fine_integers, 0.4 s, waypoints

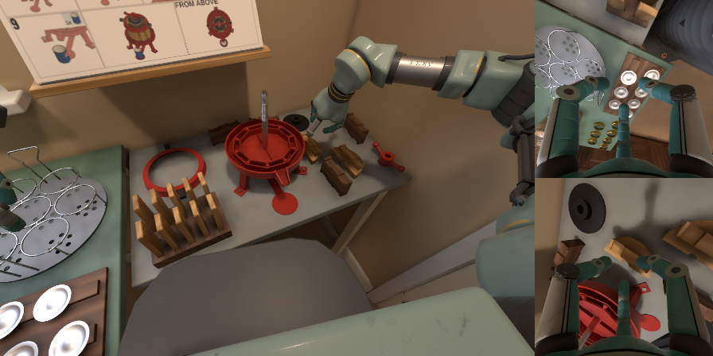R 592 -267 107, 36 7 -93, -92 -14 -36, 41, tips 0 -29 146, 25 14 147, -25 14 147. L 304 316 268, 0 0 -100, -43 -90 0, 48, tips 0 32 147, 27 -16 146, -27 -16 147. Base. Head -11 51. Camera 99 -15 522, 61 -12 -78, -19 -98 0
59228,-26709,10664,-21456,18483,-3315,4112,0,-2857,14639,2483,1416,14669,-2477,1416,14669,30386,31564,26821,30637,-6949,-45,4756,0,3194,14662,2737,-1619,14648,-2737,-1581,14668,0,0,0,-1946,8915

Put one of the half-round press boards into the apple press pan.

60455,-26282,6551,-21770,17823,-3600,4179,0,-2854,14642,2468,1477,14690,-2468,1476,14690,30423,31610,26788,30632,-6948,-54,4817,0,3187,14665,2725,-1648,14695,-2730,-1653,14696,2,2,-1,-1943,8913
